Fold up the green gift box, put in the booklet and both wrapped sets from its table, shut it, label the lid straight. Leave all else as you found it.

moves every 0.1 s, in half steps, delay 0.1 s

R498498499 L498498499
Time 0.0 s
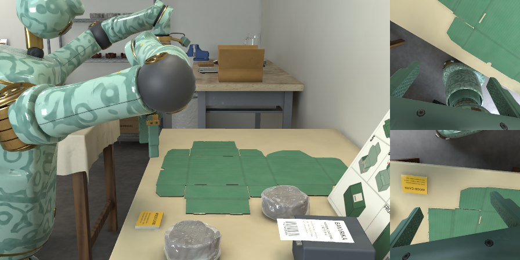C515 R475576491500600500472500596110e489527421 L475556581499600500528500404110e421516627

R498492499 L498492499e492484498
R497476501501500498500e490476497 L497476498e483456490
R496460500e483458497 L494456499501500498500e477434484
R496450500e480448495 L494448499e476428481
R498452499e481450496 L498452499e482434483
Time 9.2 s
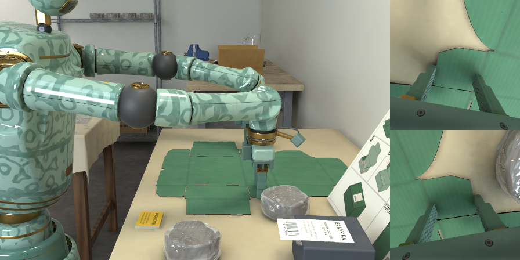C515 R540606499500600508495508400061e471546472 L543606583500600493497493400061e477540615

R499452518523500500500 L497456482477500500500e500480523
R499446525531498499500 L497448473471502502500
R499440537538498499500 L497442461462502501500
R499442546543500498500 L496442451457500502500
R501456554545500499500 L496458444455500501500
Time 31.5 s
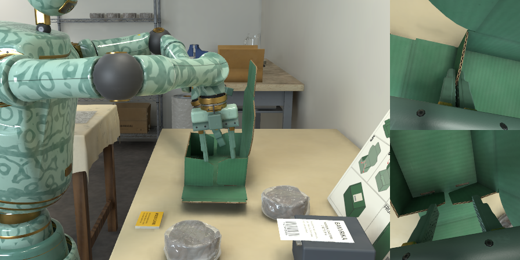C515 R516589509510600500599490496056e465528453 L522598573541591497493500400003e471522636

hold
hold
L503494499501504503503
L493454500507516511500
L485422505514530520500
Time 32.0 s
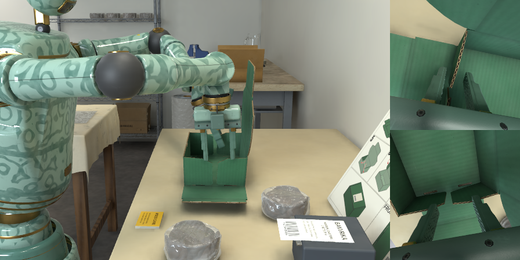C515 R516589509506600500600494495055e466528455 L521597573539592497491501400029e471522636

L486428520520550521500
L490452533522568518504
L496474546522580513500
L498486555523588509500
L497494556524592507500
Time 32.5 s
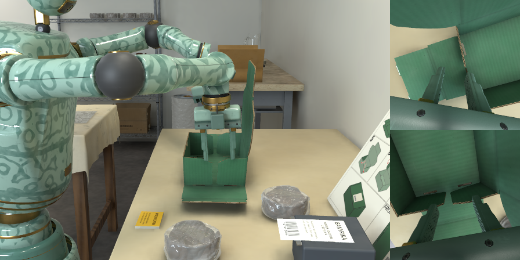C515 R516589509506600500600494495055e466528455 L518582581524597497438513422033e467516642

L497496556522592506506
L501496557520592502500e477516542
L503500558515592495505
L506502557510592487500
L508506558505592484506
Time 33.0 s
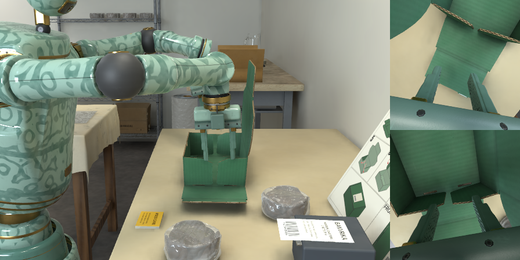C515 R516589509506600500600494495055e466528455 L517581596522597494402522498044e461522654

L507506555503592483500
L505508554502594480505
L505512547502592478500
L505518538501590475504e455530536
L505526524500590468500e458530531
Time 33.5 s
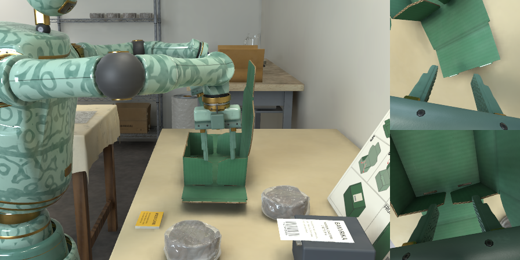C515 R516589509506600500600494495055e466528455 L517583610526593475438536570059e449533669

L503532511499588462504e465534524
L501536503498584464500
L501540498497574466500
L500558481495550476500
L502564466493526489500
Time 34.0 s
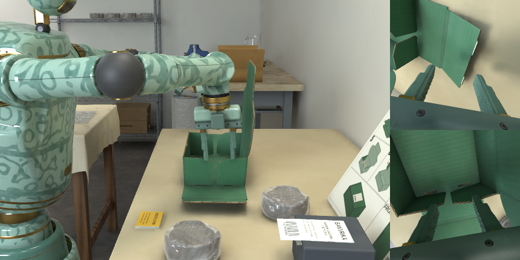C515 R516589509506600500600494495055e466528455 L517592612527584453513545588063e440542674

L503544460
L502516466
L501496475
L502486480
L502478480
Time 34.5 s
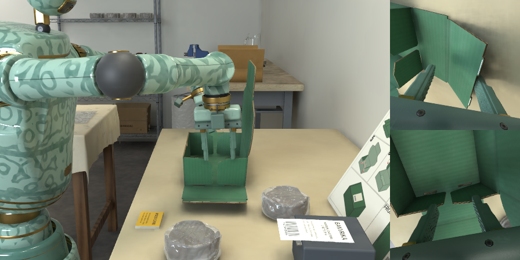C515 R516589509506600500600494495055e466528455 L516598604526582449520547586063e442547672

L503472476
L502466466
L500464456500502500500e521480489
L501472452
L502480450
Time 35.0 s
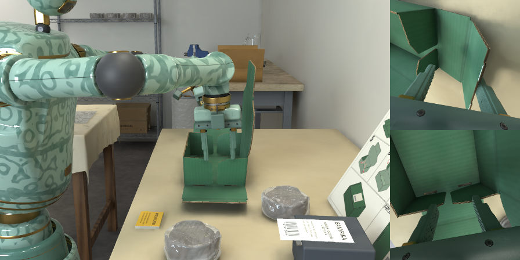C515 R516589509506600500600494495055e466528455 L516589596526582449521547586064e446543670

L501490447
L501500443
L501512443
L502514453
L503498490
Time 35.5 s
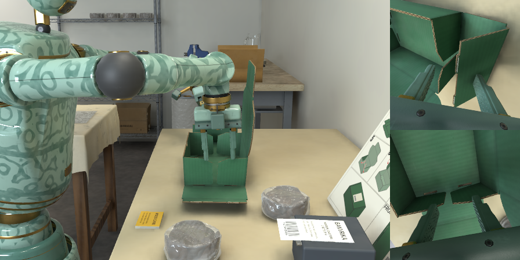C515 R516589509506600500600494495055e466528455 L515588582526582449521547586064e453543665

L505482531502500501500
L506478557507496500500
L508486570514494499480
L511500588519494500500
L515512604521492501460e468484527
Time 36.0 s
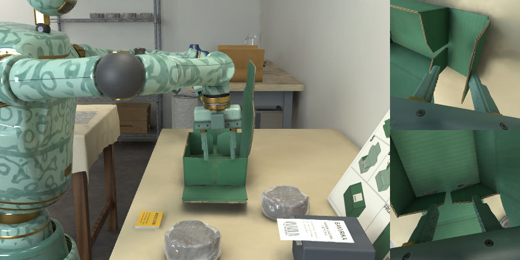C515 R516589509506600500600494495055e466528455 L516584593528585456519540590043e450540667

L514524613519494500460
L512528602513496501486
L509520563509496501500
L506508522504498500500
hold
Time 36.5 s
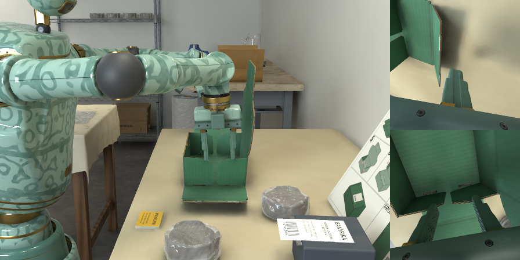C515 R516589509506600500600494495055e466528455 L518589616530590468515529594000e442539674

hold
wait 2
L505504499
L508506498
L506506497
hold
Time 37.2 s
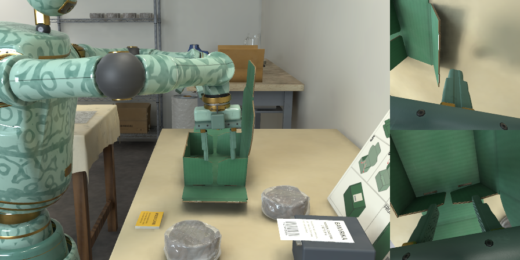C515 R516589509506600500600494495055e466528455 L519589616530590468515529595000e442539673

L504502498
hold
L504508498
L503536488497500501500
L501564475493502500500
L501570463490504501500
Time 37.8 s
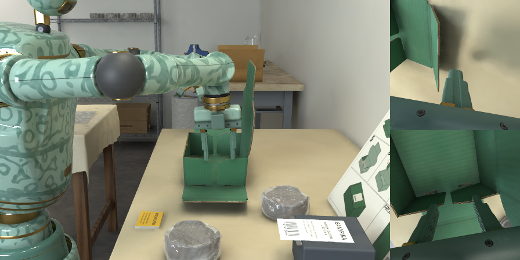C515 R516589509506600500600494495055e466528455 L519594614530589467515530594000e442540673

L500558453487504502500
L499536439483506501500
L500518433481506500500
L501508454486504501500
L501504482
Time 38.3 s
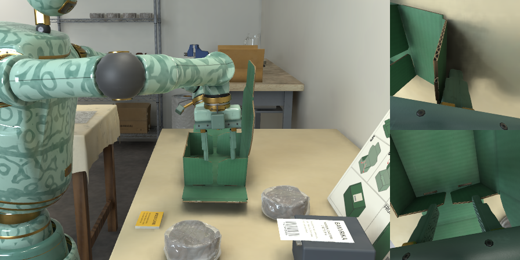C515 R516589509506600500600494495055e466528455 L518604600527584453519543588000e446548669

Le500494500
hold
hold
hold
hold
L503502495
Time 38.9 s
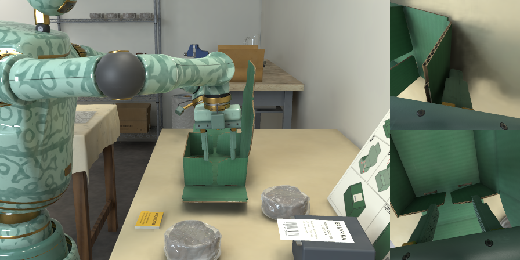C515 R516589509506600500600494495055e466528455 L518604599527583452519544588000e446548669

L503502490500502500500
L502494485491504499500
L501482479483506501512
L500460481478508501500
L498442476478508501516
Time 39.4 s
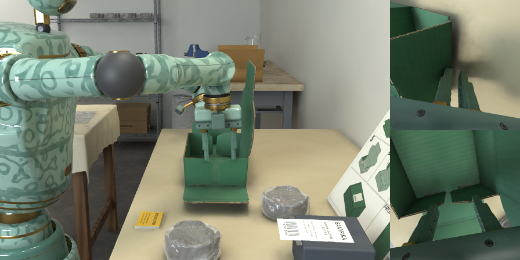C515 R517589509506600500600494495055e466528455 L517602597525580445521551583011e446549669

L498440452483506501500
L497448426490504501510
L496460412497500501500e537484473
L497470410504498500521e547476463
L506482422514496499500e552476456
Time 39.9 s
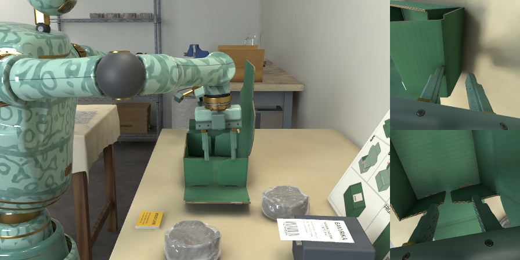C515 R517589509506600500600494496055e466528455 L516588581523574437524559578051e450546667

L516490442519494500500
L514496469514494499500
hold
hold
hold
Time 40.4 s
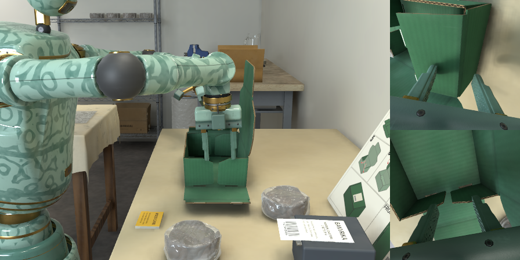C515 R517589509506600500600494495055e466528455 L518585571526580446521550584057e459541658

hold
hold
L496514484522492502500
L489522472541482501497
L492526474552480498500
L497530489552480498500
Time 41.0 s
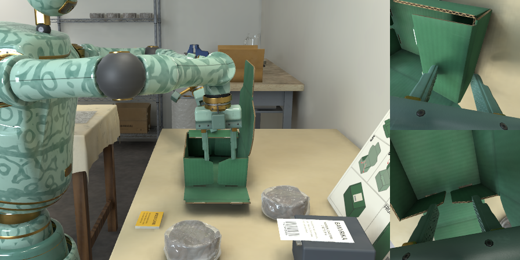C515 R517589509506600500600494495055e466528455 L516588568529588463514534593054e463538653

L500532500547484500500
L500532504538488499491
L502532508526492499500
L502530508514494499490
L503528511
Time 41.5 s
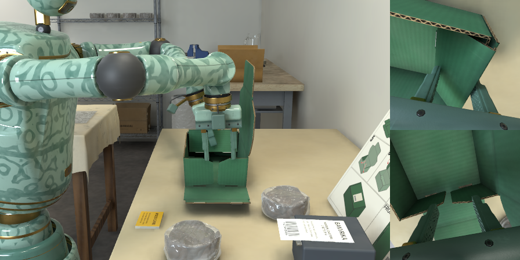C515 R517589509506600500600494495055e466528455 L515595569533594498503501600037e472531637

L503524511502500501490
L504520514502500501486
L503518511502500501486
L504518509
L503520502
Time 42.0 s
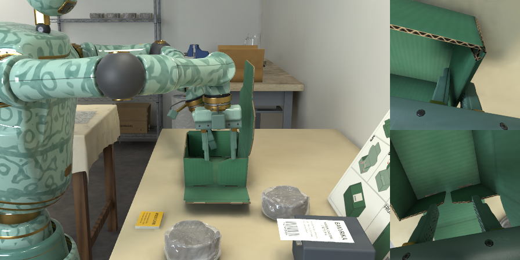C515 R517589509506600500600494495055e466528455 L515599571534594499502500600015e471533638

hold
hold
hold
hold
hold
